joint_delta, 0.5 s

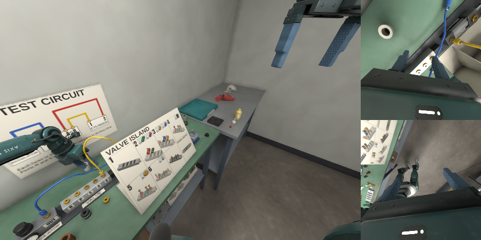R joints -11 139 39 86 -41 108 -154, 366 -311 1400, 0 0 -100, 0 -100 0, 110. L joints 79 57 -96 69 -71 68 -5, 525 370 944, 4 -32 -95, -20 -93 30, 60. Torso joints 490. Base. Camera 117 -11 1437, 83 -11 -55, -13 -99 0

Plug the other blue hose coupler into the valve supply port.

R500502501495502503499500 L503295493301456429286500 T498 B500500500
